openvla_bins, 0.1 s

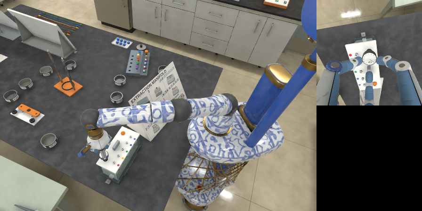R -254 206 959, -4 62 78, -44 -71 55, 35, tips 0 -26 147, 22 13 147, -22 13 146. Base. Camera 1924, 4 -63 -78

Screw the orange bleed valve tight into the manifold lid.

128 128 128 128 128 128 64 128 128 128 128 128 128 128 128 128 124 126 128
